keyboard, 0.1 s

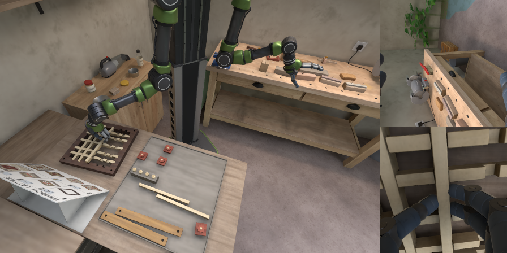R -471 843 627, 8 100 -2, 97 -8 -21, 7, tips 0 -13 144, 12 12 146, -12 11 146. L 711 565 903, 87 42 -27, -40 91 13, 126, tips 0 75 145, 12 -74 147, -12 -74 147. Base. Camera 882, 3 75 66, 100 -4 0

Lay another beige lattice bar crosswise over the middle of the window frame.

R> d1 w1 x7
